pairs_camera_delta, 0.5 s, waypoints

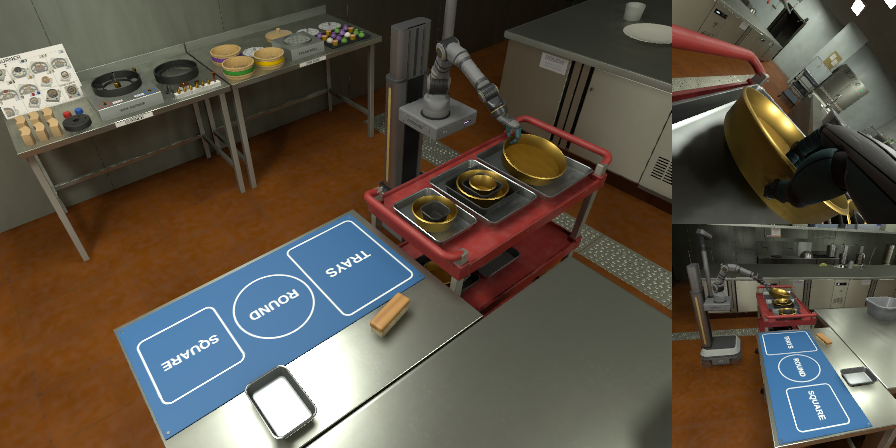R 713 -333 1921, 18 85 50, 57 33 -75, 0, tips 12 30 106, 17 42 101, 4 43 100. Base. Camera 1990, -5 -75 -66

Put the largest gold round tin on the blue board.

position x=-6 y=-100 z=-87 rotation rx=-5.0 ry=+2.7 rz=-2.7 thumb thumb_x=-1 thumb_y=+8 thumb_z=-3 index index_x=-1 index_y=-15 index_z=-10 middle middle_x=+1 middle_y=-13 middle_z=-10
